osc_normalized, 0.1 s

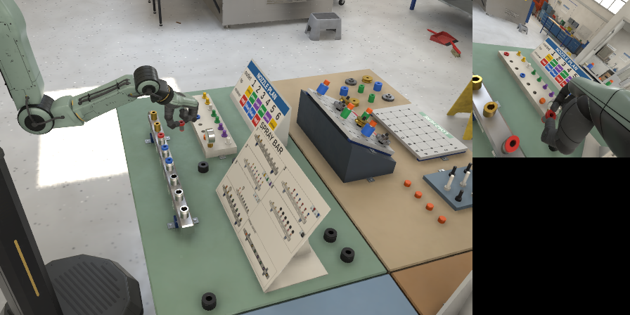R 483 -215 142, 4 1 -100, 99 -13 4, 7, tips 23 37 128, 24 73 130, 8 54 76, -14 52 67. Base. Camera -339 -1176 977, 60 52 -61, 67 -74 3

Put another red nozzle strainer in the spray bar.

[-0.106, -0.093, 0.016, 0.000, 0.000, 0.000, 1.00, 0.000, 0.000, 0.000, 0.000, 0.000, 0.000, 0.000, 0.000, 0.000, 0.000, 0.000, 0.000, 0.000, 0.000, 0.000]
